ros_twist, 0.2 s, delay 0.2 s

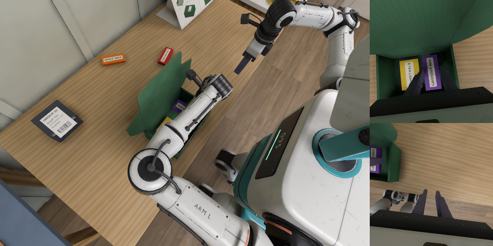R 349 -319 160, 11 0 -99, 0 -100 0, 28. L 440 -59 77, 34 0 -94, 1 -100 0, 49. Base. Camera 299 260 743, 15 -37 -92, -82 -56 9

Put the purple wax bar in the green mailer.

right_twist: {linear: {x: 0.000, y: 0.000, z: 0.000}, angular: {x: 0.00, y: 0.00, z: 0.00}}
right_gripper: {position: 0.028}
left_twist: {linear: {x: 0.001, y: -0.001, z: -0.086}, angular: {x: 0.00, y: 0.00, z: 0.00}}
left_gripper: {position: 0.043}
cmd_vel: {linear: {x: 0.000, y: 0.000}, angular: {z: 0.00}}
